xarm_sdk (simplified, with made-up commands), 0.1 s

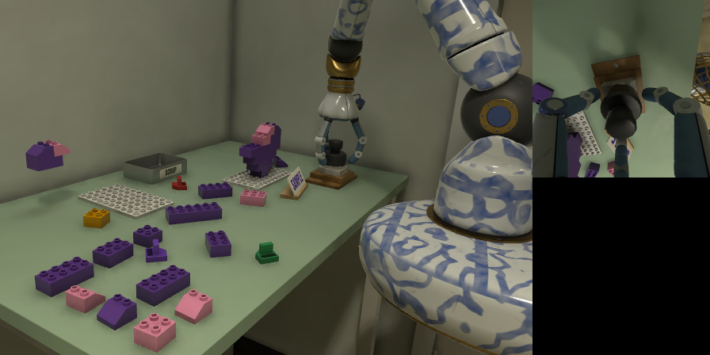R 372 -284 60, 0 0 -100, -67 75 0, 68, tips 0 -42 147, 36 21 146, -37 21 147. Base. Camera 113 745 323, 37 -88 -30, -92 -40 5
arm.set_servo_cartesian([371.9, -283.6, 59.6, -179.8, 0.0, -138.2])
arm.set_gripper_position(406)
arm.move_thumb(0.0, -41.5, 146.7)
arm.move_index(36.2, 20.8, 146.2)
arm.move_middle(-36.6, 21.4, 146.7)
base.move(0.0, 0.0, 0.0)

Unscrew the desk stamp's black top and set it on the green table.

arm.set_servo_cartesian([371.9, -283.4, 59.6, -179.9, 0.0, -138.2])
arm.set_gripper_position(384)
arm.move_thumb(0.0, -38.6, 146.7)
arm.move_index(34.2, 19.8, 147.2)
arm.move_middle(-34.6, 19.4, 146.7)
base.move(-0.1, 0.0, 0.0)
